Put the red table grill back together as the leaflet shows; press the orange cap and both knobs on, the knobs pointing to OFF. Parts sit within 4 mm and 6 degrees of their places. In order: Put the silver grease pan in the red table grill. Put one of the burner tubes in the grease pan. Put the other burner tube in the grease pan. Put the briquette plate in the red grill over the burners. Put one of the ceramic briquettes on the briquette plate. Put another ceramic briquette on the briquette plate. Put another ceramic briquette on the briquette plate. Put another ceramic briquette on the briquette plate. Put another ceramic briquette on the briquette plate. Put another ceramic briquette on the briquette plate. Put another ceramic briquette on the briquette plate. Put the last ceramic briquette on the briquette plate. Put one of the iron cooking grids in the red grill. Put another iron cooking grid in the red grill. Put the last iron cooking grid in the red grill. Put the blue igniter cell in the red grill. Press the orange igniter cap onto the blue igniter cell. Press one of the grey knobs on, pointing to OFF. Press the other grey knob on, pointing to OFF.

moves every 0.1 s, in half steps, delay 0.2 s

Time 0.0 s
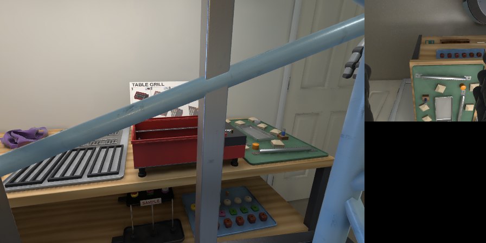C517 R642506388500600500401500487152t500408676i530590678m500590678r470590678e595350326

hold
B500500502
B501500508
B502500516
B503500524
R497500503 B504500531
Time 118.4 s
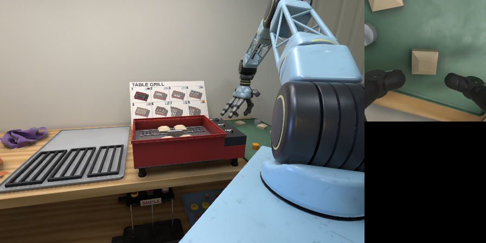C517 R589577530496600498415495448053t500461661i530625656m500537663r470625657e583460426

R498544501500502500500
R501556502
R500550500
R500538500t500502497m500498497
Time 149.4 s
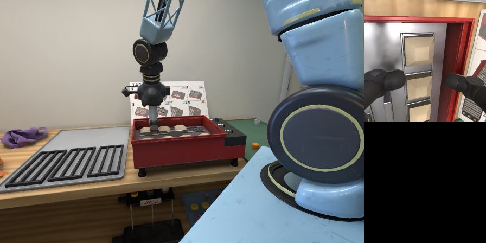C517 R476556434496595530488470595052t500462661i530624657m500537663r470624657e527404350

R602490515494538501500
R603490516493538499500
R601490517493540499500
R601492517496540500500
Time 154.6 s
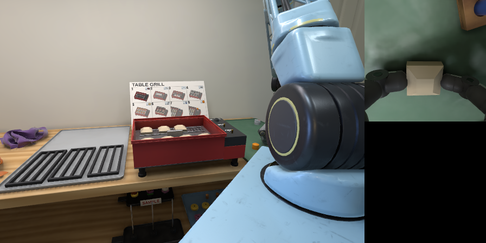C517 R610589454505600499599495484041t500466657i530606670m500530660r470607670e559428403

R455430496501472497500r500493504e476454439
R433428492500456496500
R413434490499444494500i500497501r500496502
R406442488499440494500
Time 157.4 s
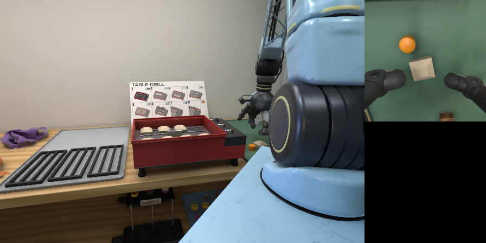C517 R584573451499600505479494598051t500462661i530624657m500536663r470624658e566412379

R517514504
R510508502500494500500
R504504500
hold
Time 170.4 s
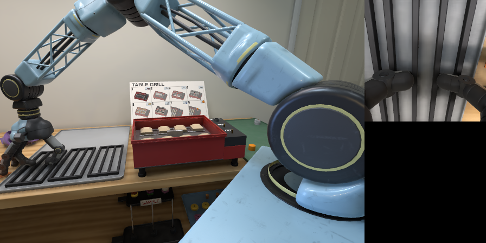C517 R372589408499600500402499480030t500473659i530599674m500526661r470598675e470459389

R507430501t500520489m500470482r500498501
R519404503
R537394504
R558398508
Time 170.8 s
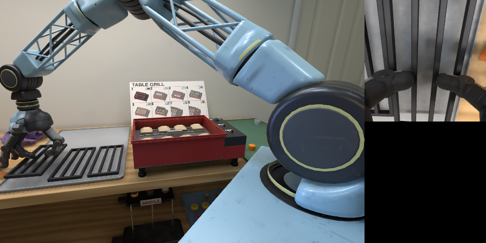C517 R373577408500600500402500480029t500472660i530595676m500525661r470595676e474452387

R576412511
R591432515
R600448515
R609464516e584442497
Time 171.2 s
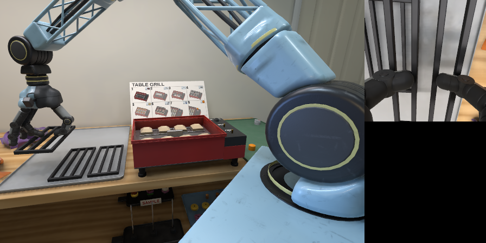C517 R388559410499600501402499479029t500472660i530595676m500525661r470595676e489436384

R612474517
R615480518
R614480516
R614482516
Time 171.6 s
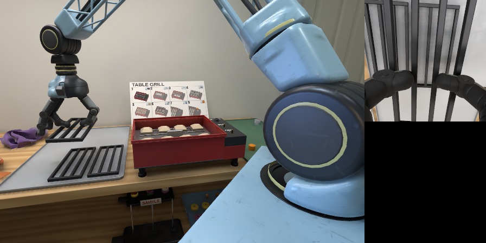C517 R411553414499600500402499479029t500472660i530595676m500525661r470595676e507424382

R613482519
R612482517
R614482516
R614482516
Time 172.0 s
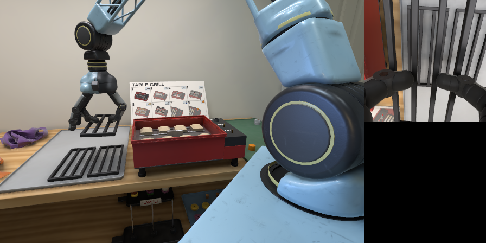C517 R432551417499600500402499479029t500472660i530595676m500525661r470595676e519417378

R612482517
R612482517
R612482517
R614482516
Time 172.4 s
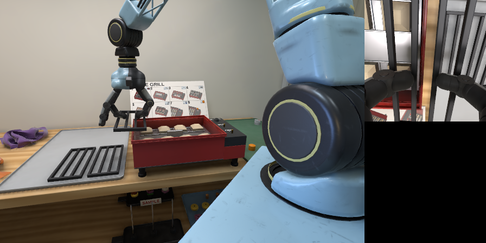C517 R459547421499600500402499479029t500472660i530595676m500525661r470595676e536408367

R614482516
R612482517
R612482517
R612486517
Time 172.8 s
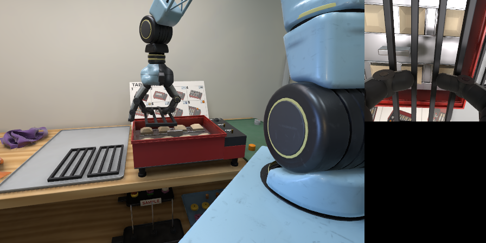C517 R483544424499600500402499479029t500472660i530595676m500525661r470595676e545403357

R612490517
R607500517
R598508514
R572518510
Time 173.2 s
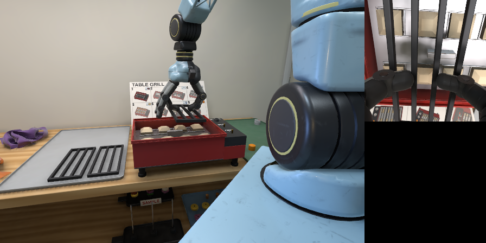C517 R507543428499600500402499479029t500472660i530595676m500525661r470595676e550401348

R544524505
R519520503
R505510502499500498500
R500500500
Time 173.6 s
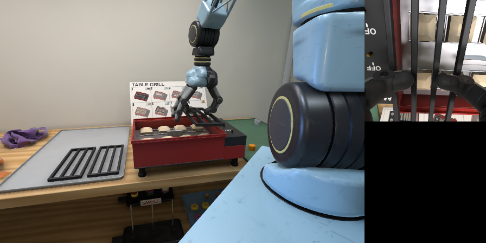C517 R517548429499600500402499479029t500472660i530595676m500525661r470595677e552401350

hold
hold
R499502498502502495500
R497510497503502492500
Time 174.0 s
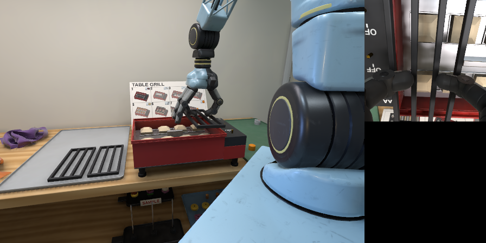C517 R517549429500600499402499479029t500472660i530595676m500525661r470595677e552401351

R497516497e503504516
R499520498t500516491m500477488e506506519
R502520499t500506498m500491497
R499514498t500499500m500500501
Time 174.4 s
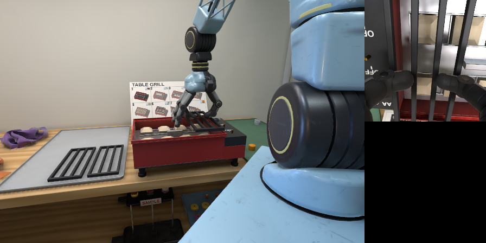C517 R517553429503600501402503480029t500472660i530595676m500525661r470595677e552402354

R500508500m500501499
R502506499t500497500i500508496m500504500r500509496
Rt500495499i500519490m500506499r500517491
Rt500494499i500520488m500507500r500521487
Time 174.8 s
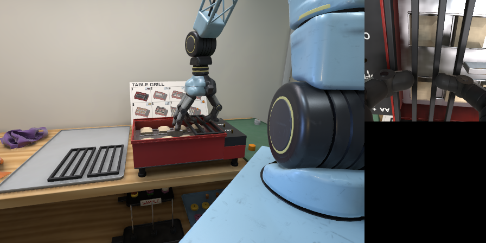C517 R517555429503600501402503480029t500472660i530596675m500524660r470597676e552403356

Rt500496499i500518488m500507500r500518487
Rt500499499i500512491m500502500
Ri500508494m500499500r500508493
Rr500505496
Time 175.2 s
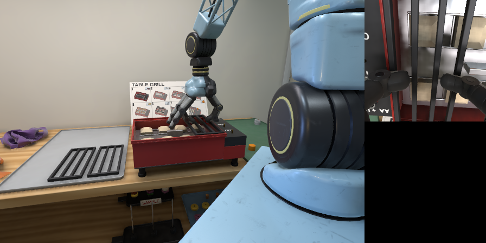C517 R517555429503600501402503480040t500468658i530621661m500531660r470619661e552403357

Rt500499500i500502498m500500499
R500490500m500501500
R497478499
R484464498i500503497
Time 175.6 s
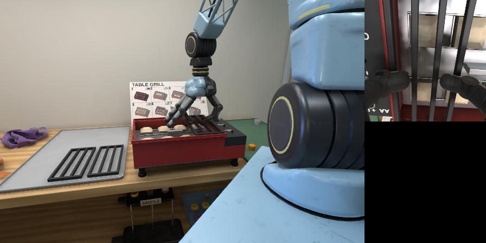C517 R517555429503600501402503480040t500467658i530622659m500530660r470625657e552402356

R466456497
R438458492
R415468489
R399484489
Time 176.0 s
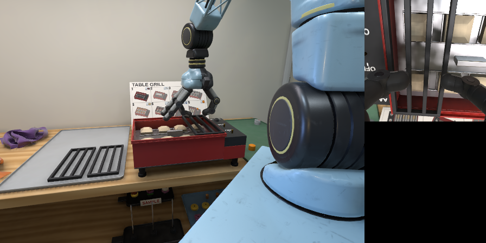C517 R512547428503600501402503480040t500467658i530622659m500531660r470624657e551401352

R394496487499500503500
R392504488
R392506488
R392510488499500503500
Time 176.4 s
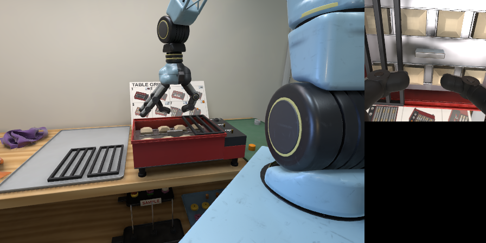C517 R488545425503600501402503480040t500467658i530622659m500531660r470624657e546403356

R392510488
R392510488500500504500
R391510486
R393510485e457526547
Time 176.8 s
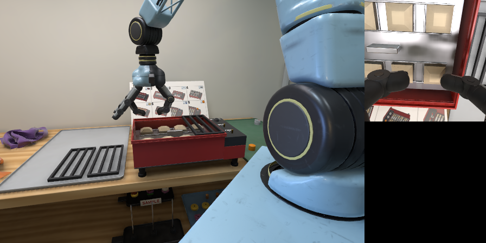C517 R465547423502600500402502481040t500467658i530622659m500531660r470624657e537407366

R394510487499498503500e454530546
R393510490
R392510488500500504500
R392510488
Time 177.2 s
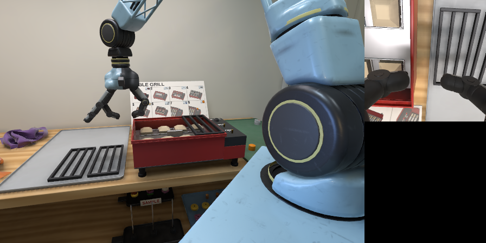C517 R443549420501600500402501480040t500467658i530622659m500531660r470624657e526413376

R395514489
R397522488
R398532485500498504500
R406546488
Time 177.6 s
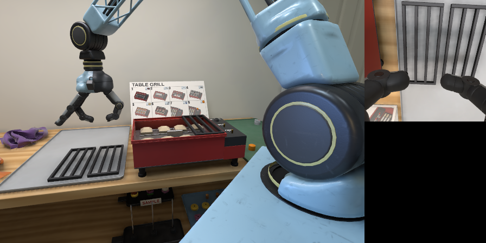C517 R420552417500600499402500480040t500467658i530622659m500531660r470624657e512422382

R418562492
R436574493502500504500
R458578494
R480564500
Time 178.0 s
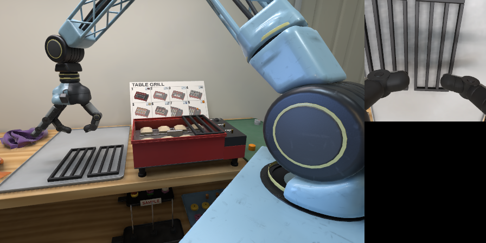C517 R402565415499600499402499480040t500467658i530622659m500531660r470624657e497433388

R492546501
R500524500
R502510499
hold
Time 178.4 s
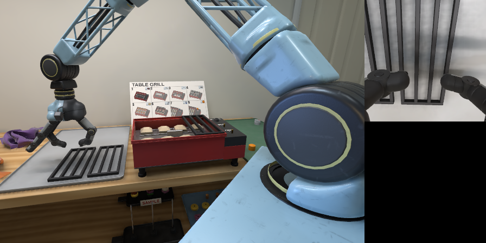C517 R399575415498600500402498480040t500467658i530622659m500531660r470624657e492438390

R501500502
hold
hold
R502512499
R501524497
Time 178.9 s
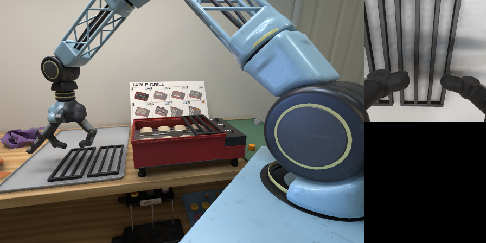C517 R399575415497600500402498480040t500467658i530622659m500531660r470624657e492438390

R499544498
R499554498498500501500e485528520
R499550498e486528519
R500536500t500502500i500503497m500498500e490518511
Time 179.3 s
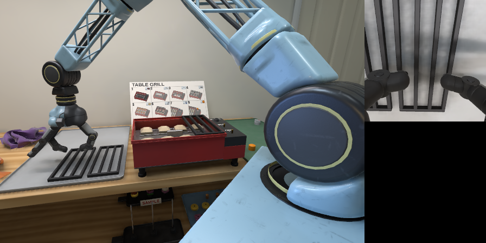C517 R399582414498600500402498480040t500467658i530622659m500531660r470624657e489442392

R499522498t500506500m500495500e492510506
R500512500t500509500m500491500e494506502
Rt500510500i500503497m500490500e498502501
Rt500502499i500502498m500494497r500499501
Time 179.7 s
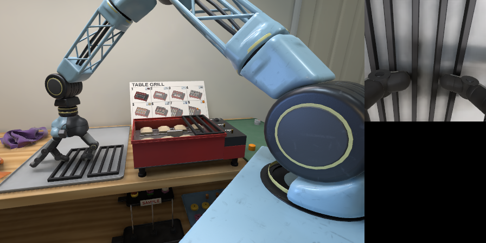C517 R399589414498600499402497480034t500470658i530622660m500527660r470624657e487445394

Rt500508495i500499501m500483491r500496503
Rt500514491i500496503m500474484r500492506
Rt500516492i500493505m500472484r500493506
Rt500518491i500492506m500471483r500492506
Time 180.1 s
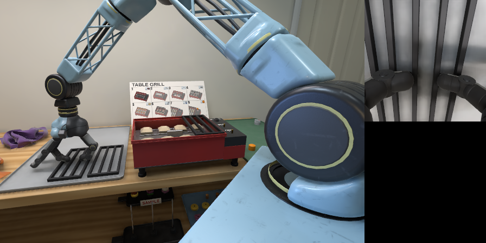C517 R399589414497600499402497480030t500472658i530620662m500526660r470621660e487445394

Ri500492506r500492506
Ri500492505r500492506
Ri500493504r500492505
hold
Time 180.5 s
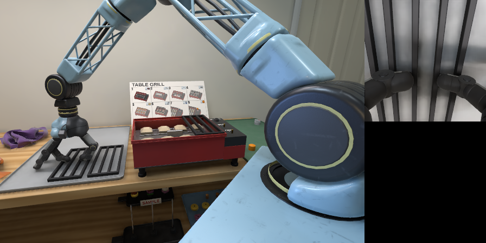C517 R399589414498600499402497480030t500472658i530610668m500526660r470612667e487445394

R502502499i500494503r500497502
R502494499i500493503r500495502
R502482499
R503458501i500493503r500497501
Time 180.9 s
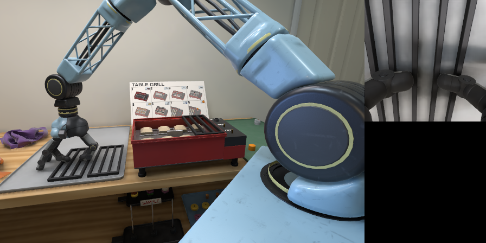C517 R399589414498600499402497480030t500473658i530603672m500526661r470605672e487445394

R507432501r500495502
R518406501r500494503
R532396504
R553398506
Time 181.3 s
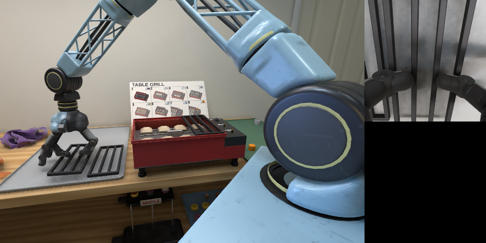C517 R400582414497600499402497480030t500472659i530596675m500525661r470600674e490441392

R570410507
R585426509
R596440511e581448476
R603454512
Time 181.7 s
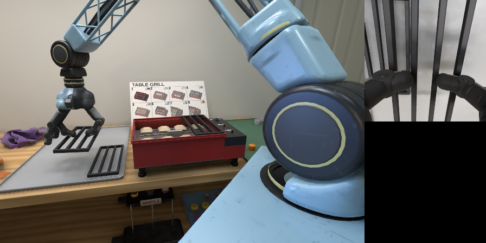C517 R412560416497600499402497480030t500472659i530595676m500525661r470595676e508425384

R608464512
R610470511
R611474511
R611474511
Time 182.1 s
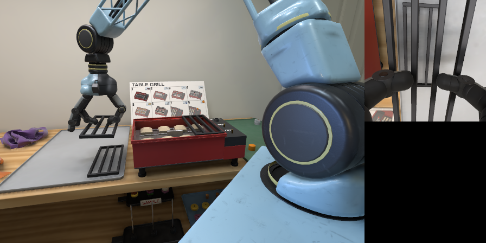C517 R433552418496600499402496480030t500472659i530595676m500525661r470595677e525415378

R610474511
R610476511
R611478511
R611480511
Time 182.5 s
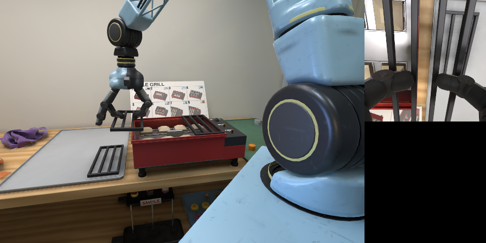C517 R456547420496600499402496480030t500472659i530595676m500525661r470595677e538407367

R610484511
R605494511
R594504510
R566514506
